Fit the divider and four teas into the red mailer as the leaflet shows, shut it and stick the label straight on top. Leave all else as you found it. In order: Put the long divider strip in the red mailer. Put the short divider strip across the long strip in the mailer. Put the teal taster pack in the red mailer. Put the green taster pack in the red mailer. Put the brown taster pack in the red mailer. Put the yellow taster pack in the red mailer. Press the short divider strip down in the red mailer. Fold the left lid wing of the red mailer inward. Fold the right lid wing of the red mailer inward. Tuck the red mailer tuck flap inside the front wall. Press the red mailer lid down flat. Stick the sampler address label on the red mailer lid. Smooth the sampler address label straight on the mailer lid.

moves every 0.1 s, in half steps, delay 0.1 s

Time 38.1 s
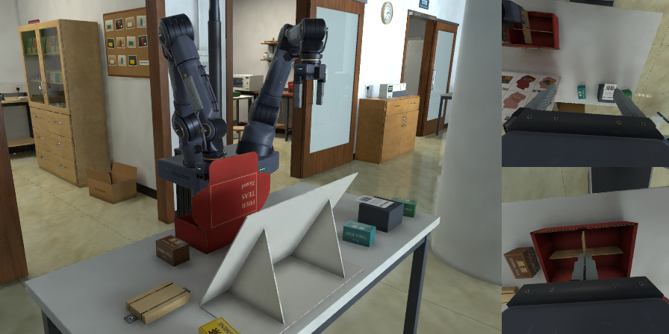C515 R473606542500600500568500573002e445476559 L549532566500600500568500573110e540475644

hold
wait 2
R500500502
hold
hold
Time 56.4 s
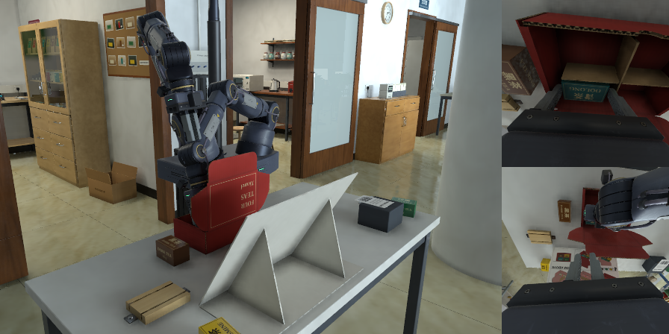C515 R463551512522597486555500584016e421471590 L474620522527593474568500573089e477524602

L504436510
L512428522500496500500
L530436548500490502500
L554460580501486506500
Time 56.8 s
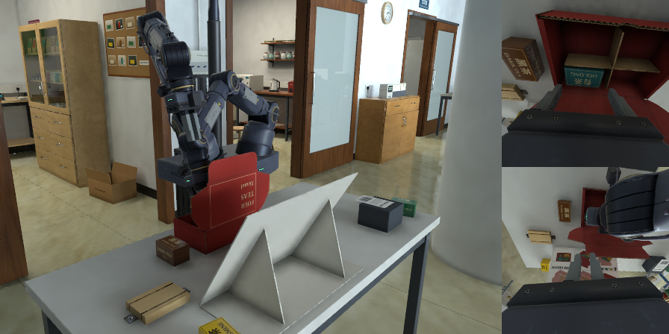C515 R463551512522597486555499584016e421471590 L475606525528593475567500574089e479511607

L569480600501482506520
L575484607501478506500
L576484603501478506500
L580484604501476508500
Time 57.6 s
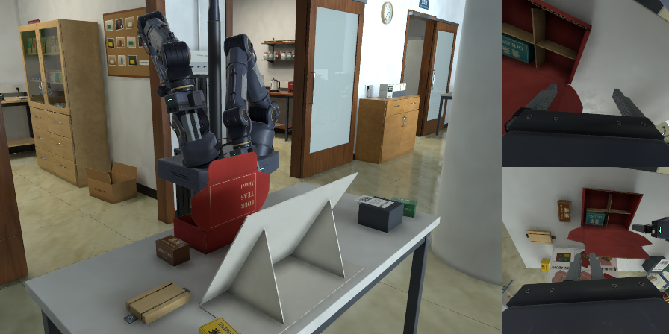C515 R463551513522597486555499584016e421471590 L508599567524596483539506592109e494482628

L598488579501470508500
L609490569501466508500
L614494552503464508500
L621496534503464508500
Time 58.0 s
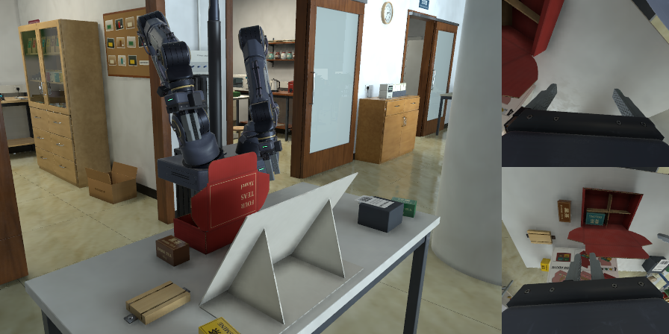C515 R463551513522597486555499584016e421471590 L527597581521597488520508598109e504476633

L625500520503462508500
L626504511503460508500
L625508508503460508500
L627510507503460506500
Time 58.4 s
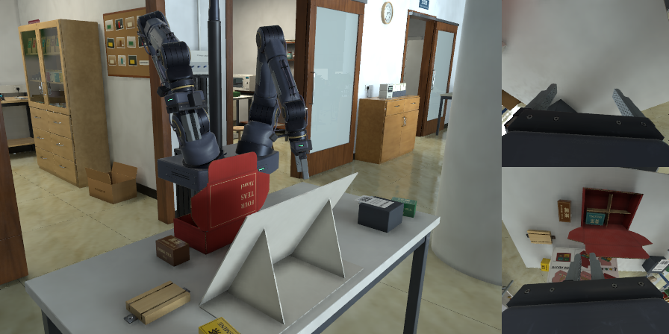C515 R463551512522597486555500584016e421471590 L553597586517598496491505599109e521477631

L625510506503460504500
L626510503503458504500
L626512501505458503500
L622512502504460501500
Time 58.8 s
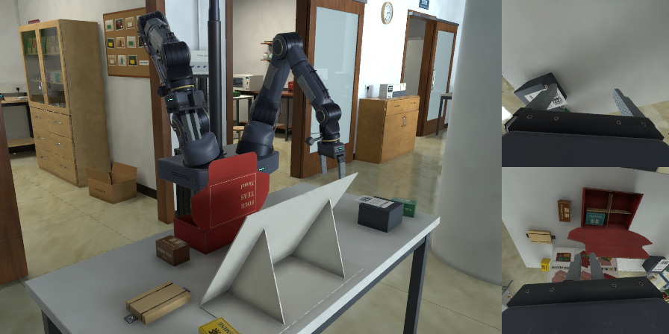C515 R463551513522597486555500584016e421471590 L584600586512599504457501590109e541487622

L622512502504460499500
L622512502506462497500
L626514501505462495500
L628514499505462493500
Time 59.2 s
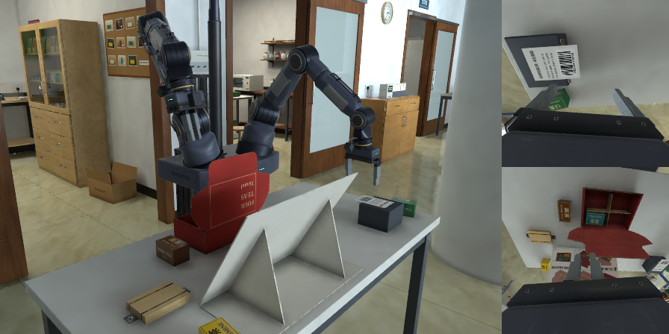C515 R463551513522597486555500584016e421471590 L611603586510599512433497574109e555501615

L621512498507464493500
L611512500507468491500
L591510499503474491500
L567506499501482492500
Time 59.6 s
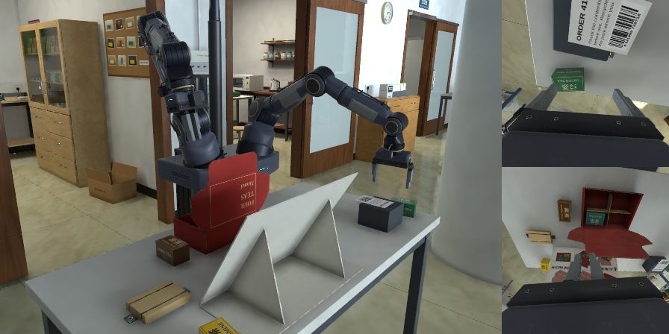C515 R463551513522597486555500584016e421471590 L633605586510598519417497556109e566517613

L538502500501490494500
hold
L502498502
hold
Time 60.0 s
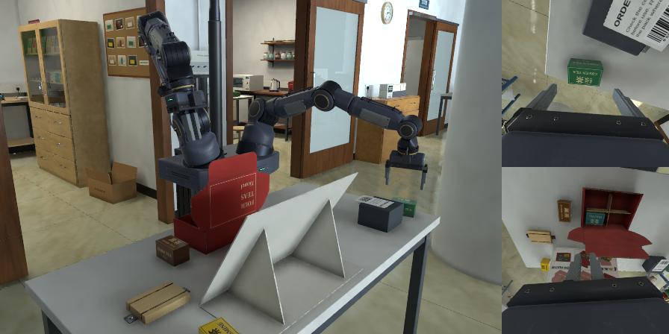C515 R463551513522597486555500584016e421471590 L643607586512597522412500548109e573527613

hold
hold
L502524500
L502548502498502500500
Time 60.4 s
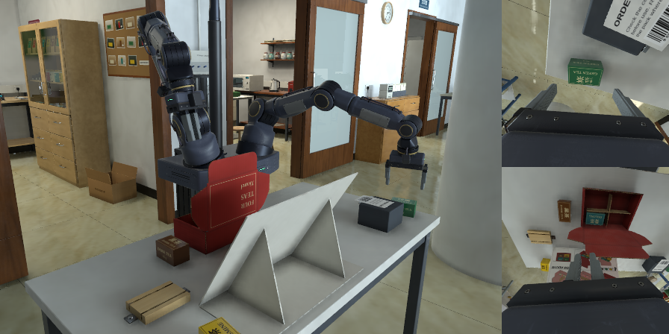C515 R463551513522597486555500584016e421471590 L643607586512597521412500548109e573527613

L503560504
L502554502
L500546500
L498534502
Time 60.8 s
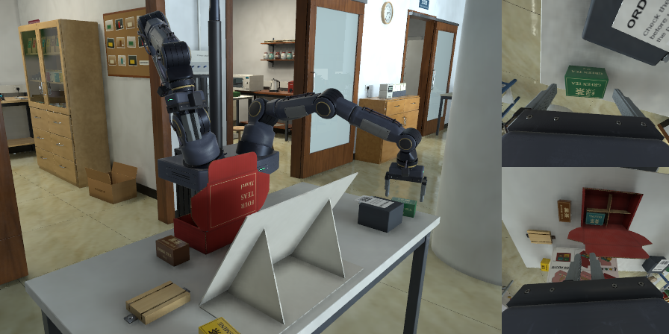C515 R463551513522597486555500584016e421471590 L644619585512597521413500549109e575534613

L498520502
L498506502
hold
L498498502500500500469
hold
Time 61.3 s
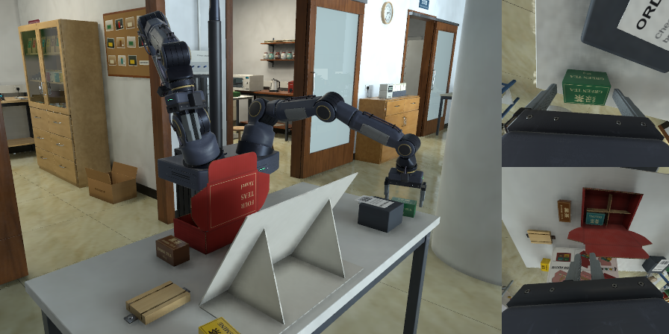C515 R463551513522597486555500584016e421471590 L644623586512597521413500549109e575537613

hold
hold
hold
hold
hold
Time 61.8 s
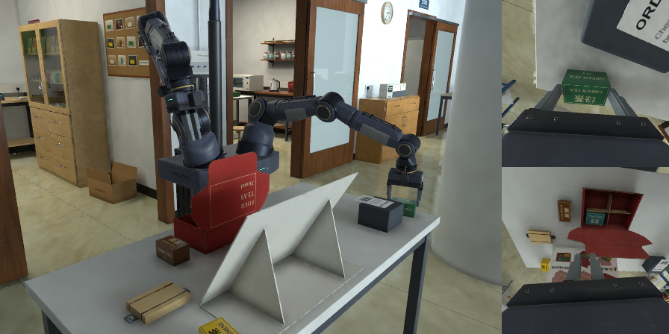C515 R463551513522597486555500584016e421471590 L644623586512597521413500549084e575538613

L500498502
hold
L498498502500500500493
L498498502500500500504
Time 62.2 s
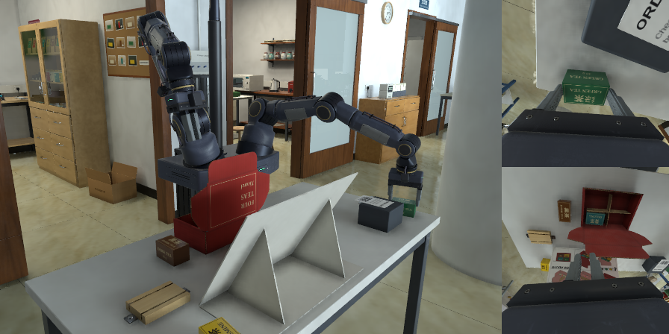C515 R463551513522597486555500584016e421471590 L644623586512597521413500549083e575538613

hold
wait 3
L498472502
L498446502
L498424500500502500500
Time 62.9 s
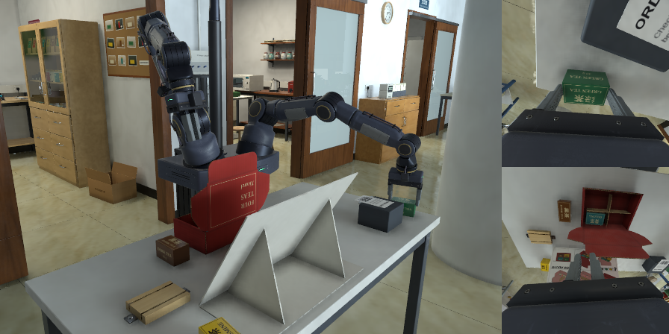C515 R463551513522597486555500584016e421471590 L644619585512597521413500549083e574534613

L492418503500506500500
L466426504500522500500
L436442507500538502500
L414448508501550504500
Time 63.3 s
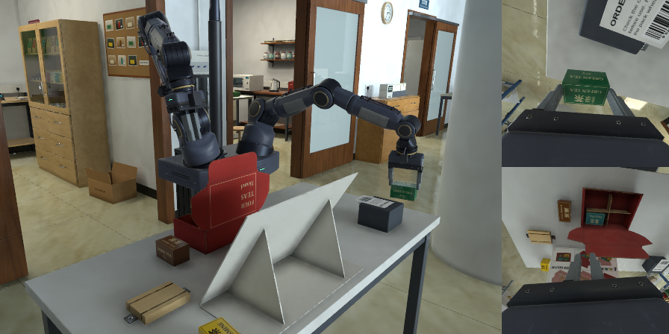C515 R463551513522597486555500584016e421471590 L639604586514597519419500558083e567516613

L398448509501560504500
L386450509500566502500
L382452508502564502500
L377454504503564504500
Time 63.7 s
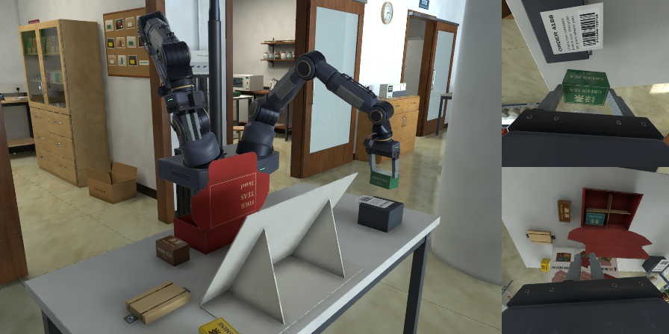C515 R463551513522597486555500584016e421471590 L617593587520597511453499588083e550492621

L377460504503562504500
L377462502502558502500
L374466501500556502500
L376470500500552502500
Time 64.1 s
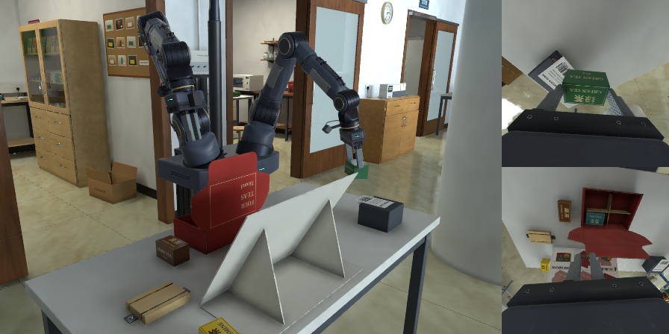C515 R463551513522597486555500584016e421471590 L590585587522597503497498600083e536477635

L376472498500548502500
L376474496500544502500
L376478496500538500500
L371482493498536500500
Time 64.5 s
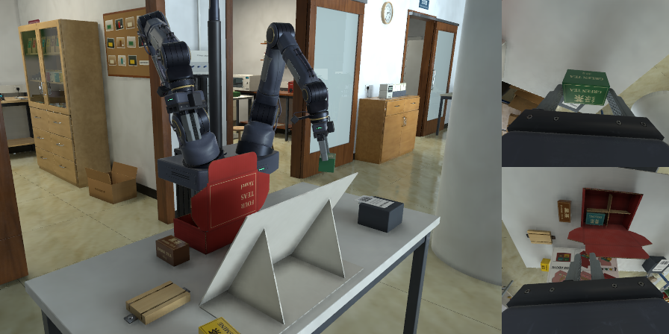C515 R463551513522597486555500584016e421471590 L566580586521598495529498596083e529472644

L370486489498532500500
L375492482498528500500
L376500474498524500500
L378510464498520500500
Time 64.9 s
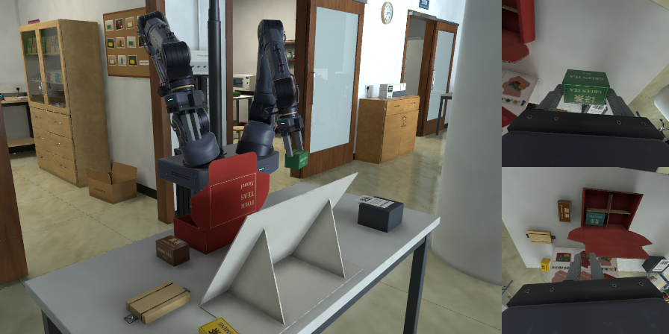C515 R463551513522597486555500584016e421471589 L539577583520597489552499585083e520469649

L383520453498518500500
L391530443498516500500
L399542432498512500500
L412552423498510500500
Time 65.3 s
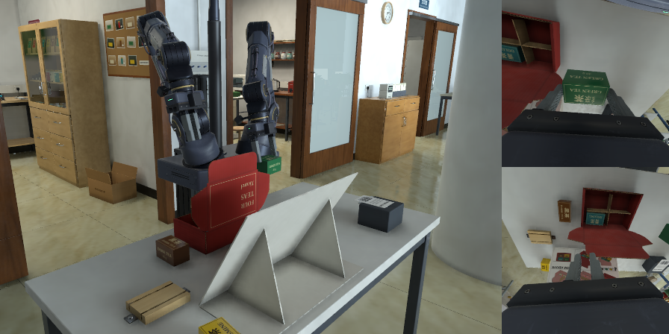C515 R463551513522597486555500584016e421471590 L513581573519597485563500577083e508472641

L425560415
L441564413498506500500
L456564416
L468556428
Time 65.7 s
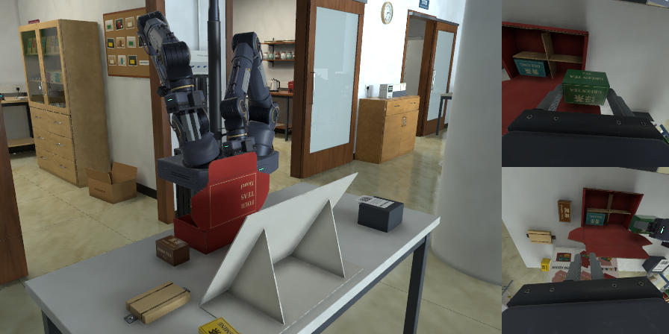C515 R463551512522597486555500584016e421471590 L495596553518597484568499573083e494489618

L481542446498502500500
L490524467
L497510484
hold
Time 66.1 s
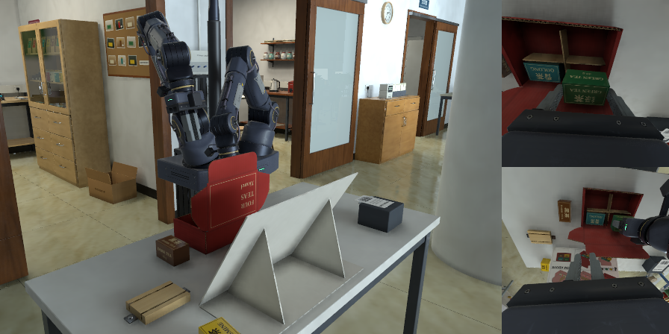C515 R463551512522597486555500584016e421471590 L491604542518597484569499573083e492497611

hold
hold
hold
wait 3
L505512505500498502500
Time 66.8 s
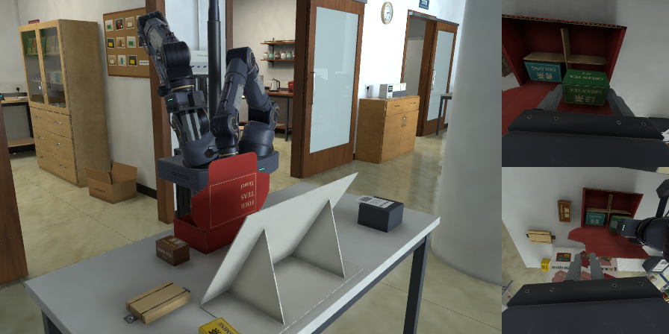C515 R463551513522597486555500584016e421471590 L491604542518597483569500573083e492497611

L509526507
L507534507500498500500
L500534502
L496528499498504500500
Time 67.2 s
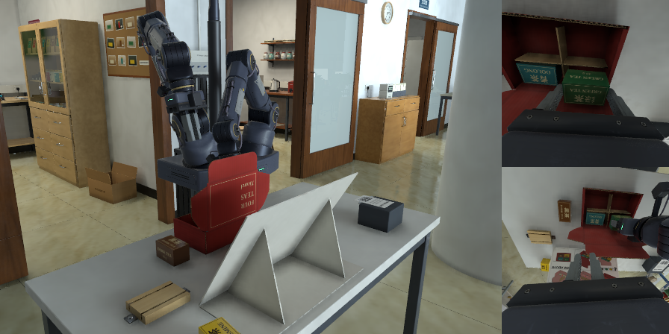C515 R463551512522597486555500584016e421471590 L492610543518597484568500574083e492499609

L493520493498510500500
L488516492500512500500
L488516492500512500500
L490510491
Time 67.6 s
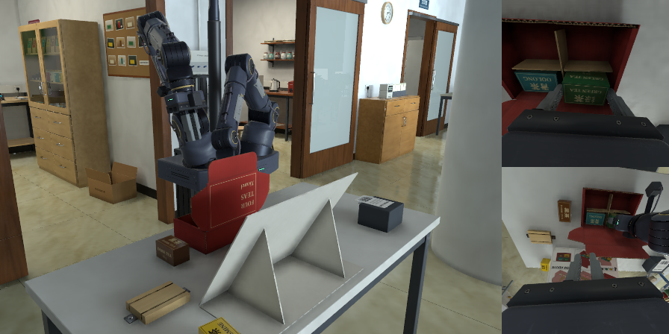C515 R463551512522597486555500584016e421471590 L490615541516597482573500568083e492503606

L493506493
L496504499
L500502502
L505500507500494500500
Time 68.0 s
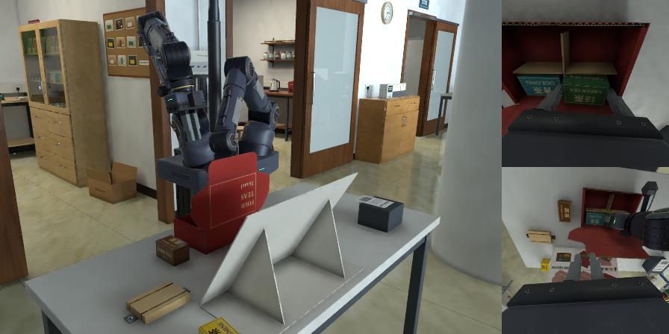C515 R463551512522597486555500584016e421471590 L489617539516597482574500567083e491505605

L510502512500488500500
L511504514500488500500
L508504513500492500500
L505506507
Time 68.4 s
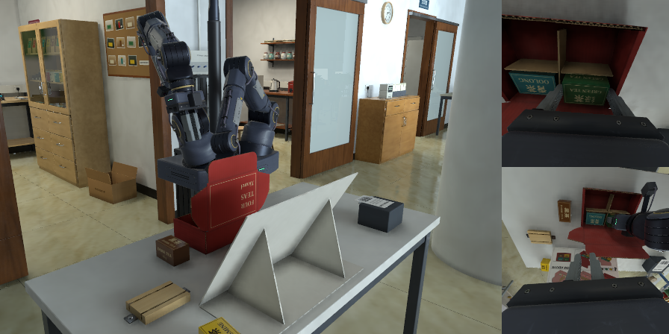C515 R463551513522597486555500584016e421471590 L491618542517597484568500573083e491505606

L501508504500498500500
L501512504
L501514504
L500516502
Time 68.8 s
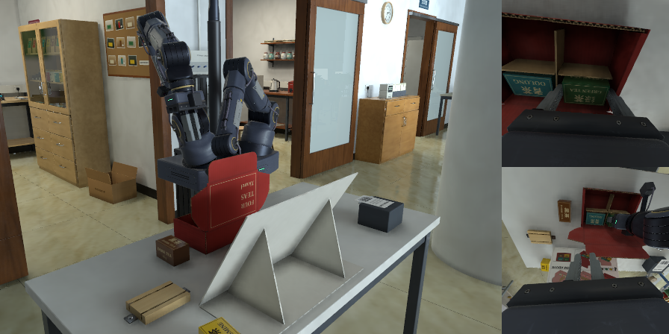C515 R463551512522597486555500584016e421471590 L492620542517597484568500573083e490506605

L498514500
L498506500
hold
L498500502
hold
L498500502500500500510
L500500502498500500505
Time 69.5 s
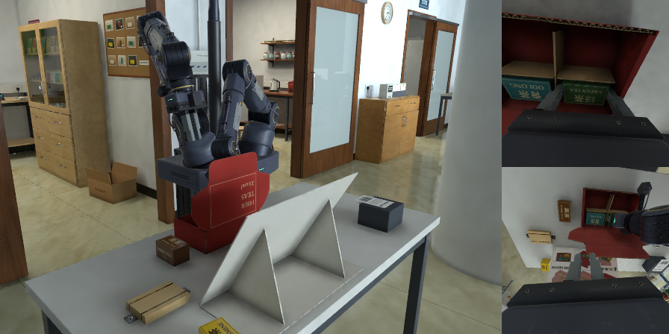C515 R463551513522597486555500584016e421471590 L491622542518597484568500574083e489508604

hold
hold
hold
hold
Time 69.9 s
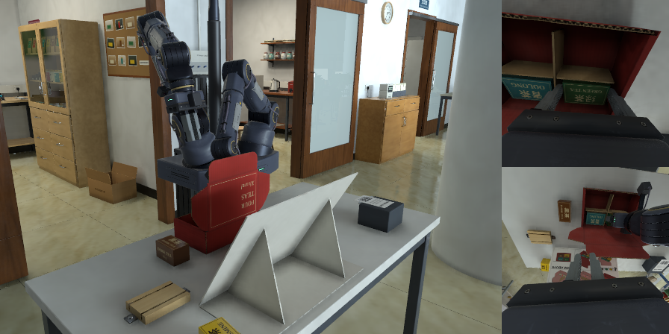C515 R463551513522597486555500584016e421471590 L491622542518597483568500574088e489508604

R498502502500496500540 L500500502500500500500
R493524497498482502540
R486550490499464504540 L500498502
R479578481501446506540 L500490502
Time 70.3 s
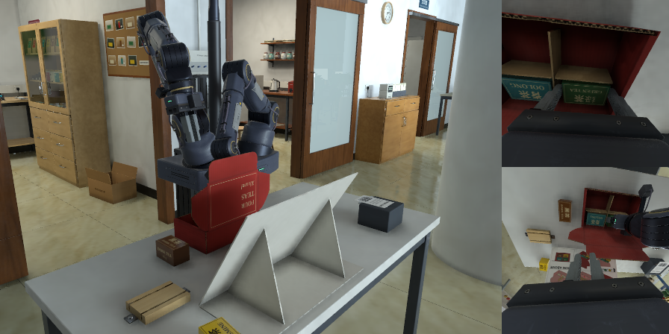C515 R462555512522597488546500589029e423471586 L491622542518597484568500574088e489508604

R472598476501432508540 L500476502
R467608475501424506540 L500456502
R467608475499422504540 L500438502
R467608475498422502529 L499418504
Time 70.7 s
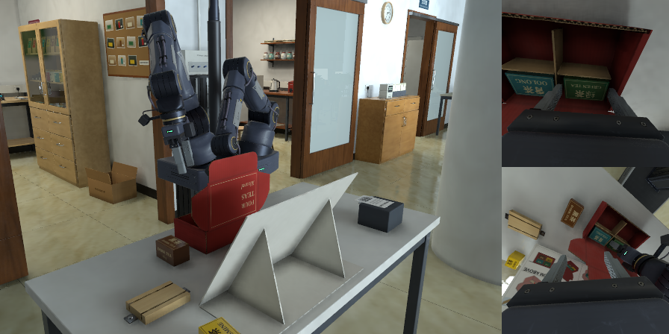C515 R456576506521598501497500600086e433474566 L491616542518597483568500574088e491502607

R467606475500422500500e521554395 L499400504
R470600477501426496500 L499384504
R474588480501436494500 L499376504
R479570485501450496500 L500374502
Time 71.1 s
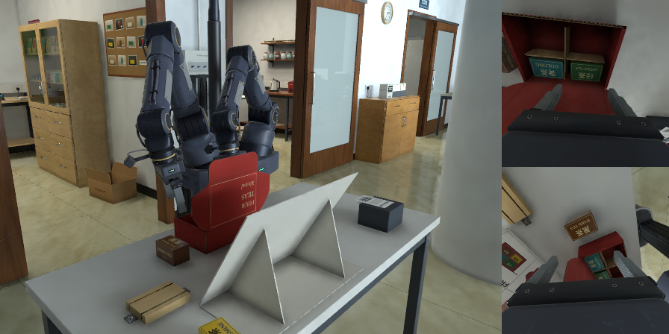C515 R449599500518597513445499583108e436486545 L491594542517597483568501573088e495491617

R486544490500466498500 L502388502
R493520495500482498500 L503416504
R498504500 L503444504
L502472502
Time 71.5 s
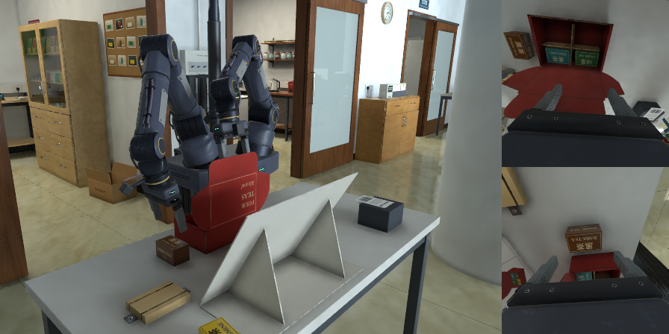C515 R447608498517597518428500569108e436492539 L491573542517597483568500573088e498485623

hold
hold
hold
L498498502
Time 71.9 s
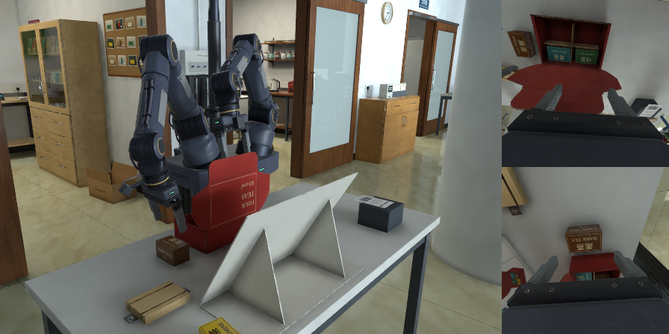C515 R447608498517597518428500570108e436491539 L491571542518597484568500574088e498485623

hold
R500502502
R500522502498500500500
R500542502
R500550502
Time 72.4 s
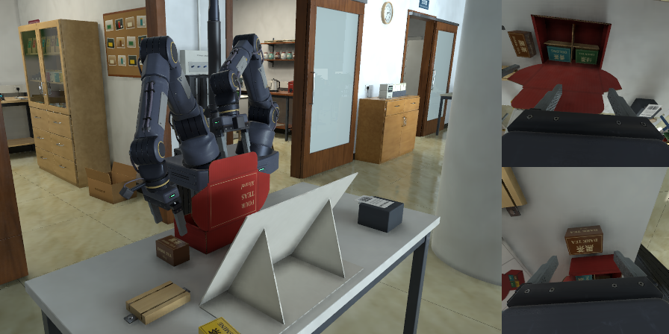C515 R447613498517597517428500570108e436494537 L491570542518597484568500574088e498485623

R500550502
R500542502 L501498504
R500534502
R500518502
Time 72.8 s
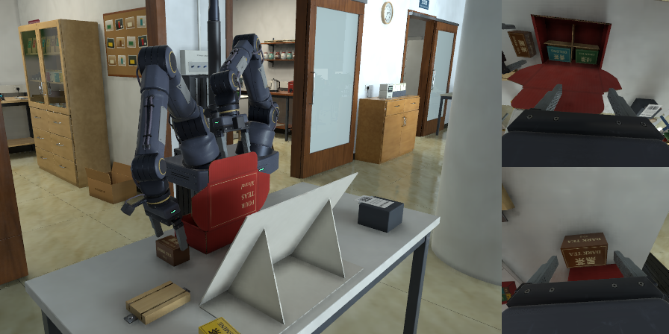C515 R447622498517597517428500570108e436499532 L491570542518597484568500574088e498485623

hold
R500498502498500502500
R500496502500500502470
R500496502500500500500
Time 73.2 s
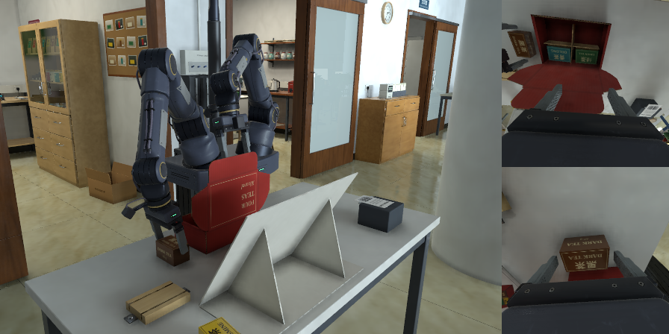C515 R447623498516597517428500570108e436501531 L491570542518597483568500574088e498484623

R498498502
hold
hold
hold
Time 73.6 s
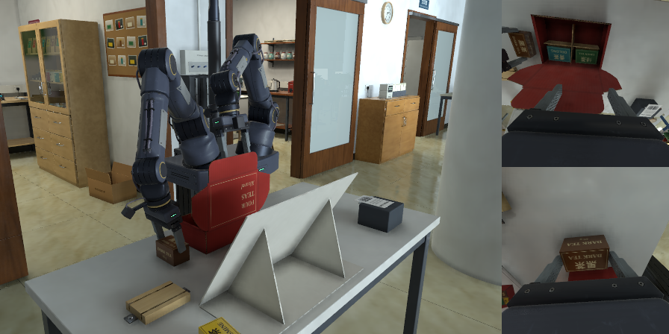C515 R447623498517597517428500570084e436501531 L491570542518597484568500574088e498484623

hold
hold
R501498504500500500493
R501498504500500500504
R500498502
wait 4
R501474504
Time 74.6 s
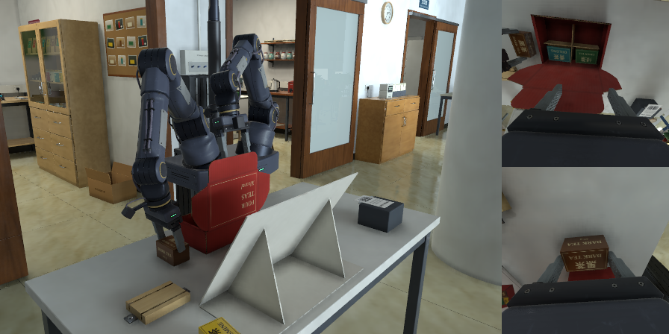C515 R447623498517597517428500570083e436501531 L491570542518597484568500574088e498484623

R501446504
R501424506
R500416510500504500500
R501414532499528504500
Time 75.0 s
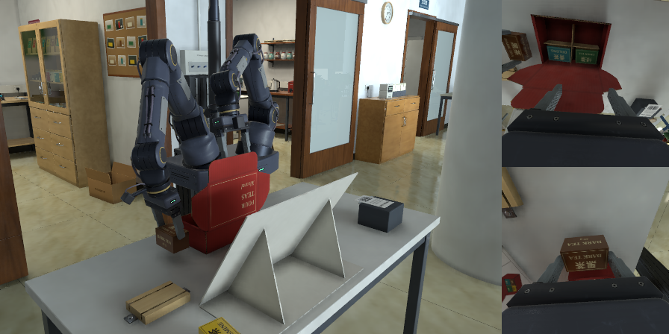C515 R447609499517597516429500570083e435492539 L491570542518597484568500574088e498484623

R505416556497556509500
R510426573497572509500
R513440579497576507500
R519462580498576502500
